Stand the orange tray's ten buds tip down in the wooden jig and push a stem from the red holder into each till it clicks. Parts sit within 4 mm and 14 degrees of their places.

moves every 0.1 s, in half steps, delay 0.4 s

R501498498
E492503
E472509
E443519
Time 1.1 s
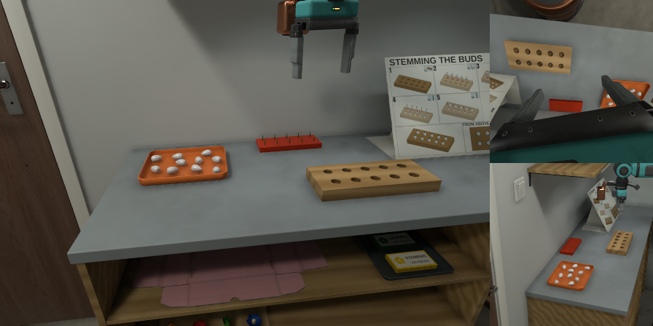C526 R537524402500600500410500457110

E411530
E381540
E358547
E344552
E339554
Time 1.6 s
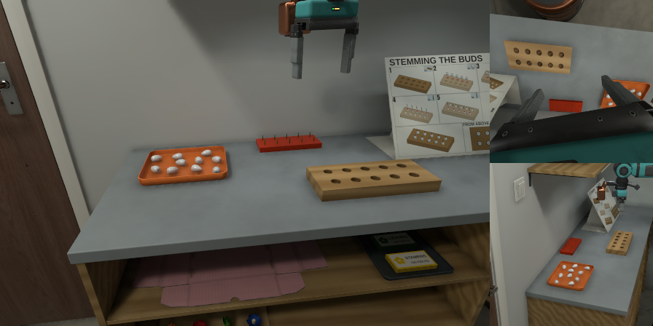C526 R537524402500600500410500457110

E345552
E359547
E383539
E414529
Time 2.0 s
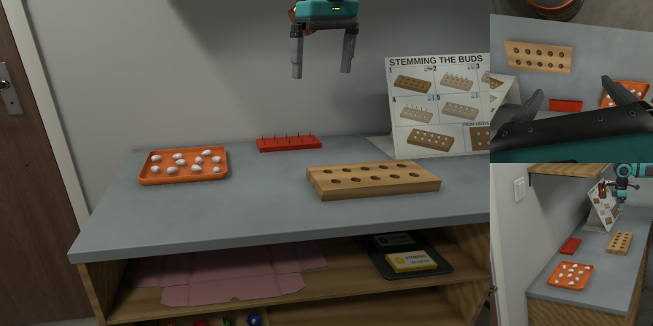C526 R537524402500600500410500457110

E449517
hold
hold
hold
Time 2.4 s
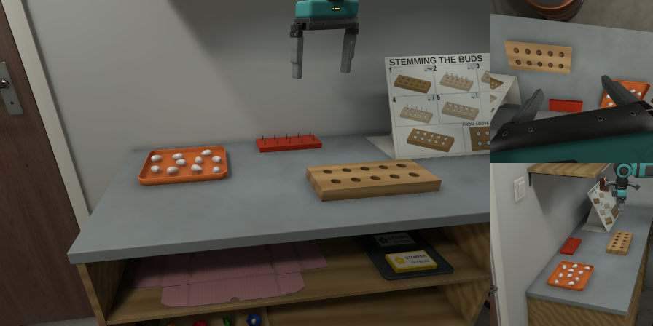C526 R537524402500600500410500457110

hold
hold
hold
R498512499
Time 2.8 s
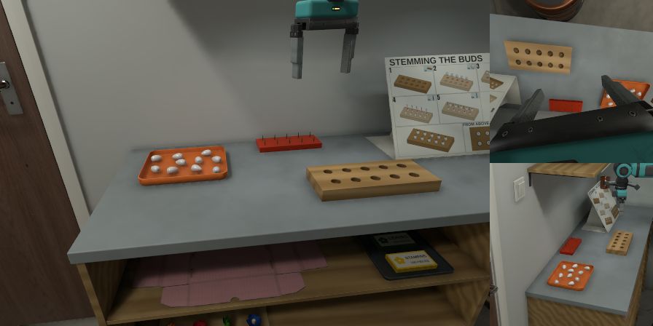C526 R537524402500600500410500457110

R490530502500498500460
R467556509495494497460
R442574518489486495460
R414584528483478490460
R395582535480472487463
R384576536477470485500
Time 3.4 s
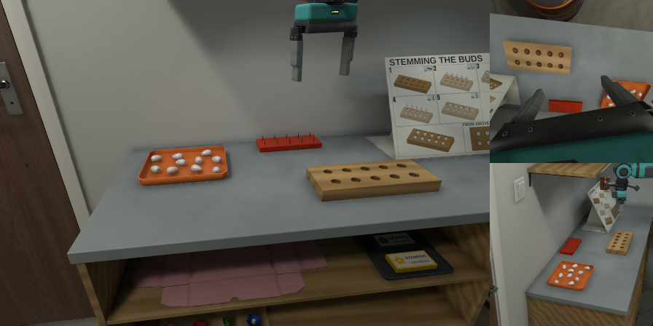C526 R536526402500600500410500457097

R378572538476468483500
R377568538475466482500
R376566538477464480500
R376564538478464478500
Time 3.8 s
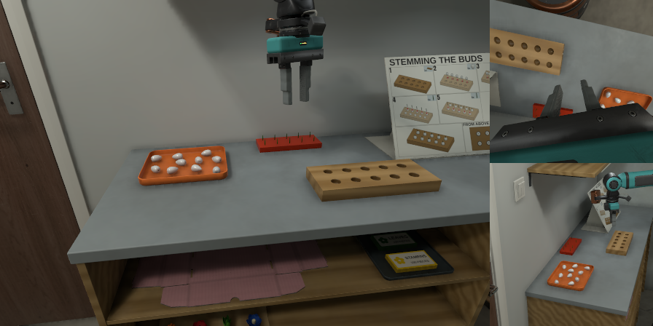C526 R522541407506599491416500446032

R376564538479464476500
R376566539481466476500
R379568539483466476500
R389570536485470479500
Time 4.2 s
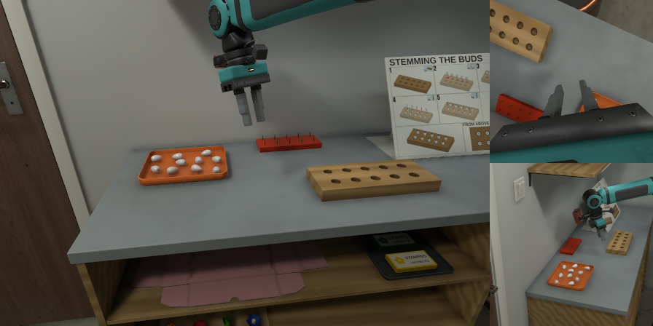C526 R497555415524595478431500427032

R404568530487476480500
R436558521492486488500
R463544512497492494500
R489522505
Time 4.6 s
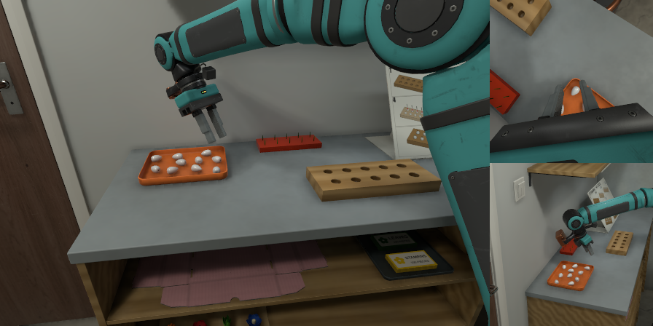C526 R477566421541588475447501415032

hold
hold
hold
hold
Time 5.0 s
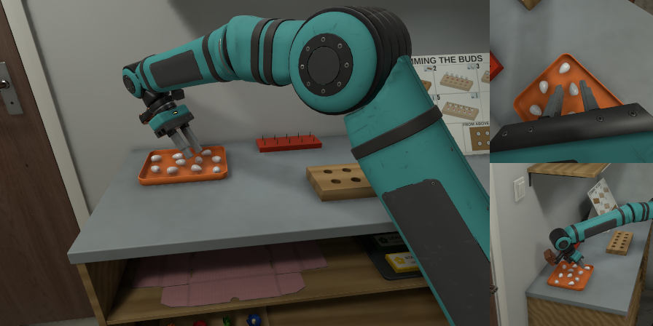C526 R463578426552582475457500410032

hold
R504496499
hold
R504494499
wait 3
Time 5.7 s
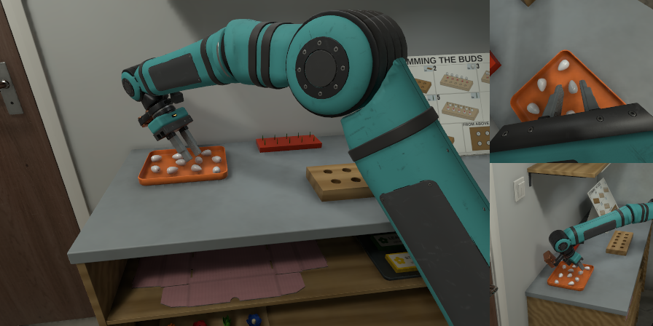C526 R462579426552582476457500410032

R501502499
R501508499
R501520499
R503528500
R503534500
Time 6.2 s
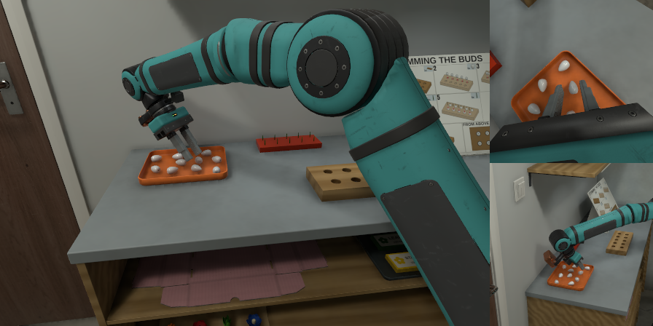C526 R462579426552582476457500410032

R503534500
R501526499
R501516499
hold
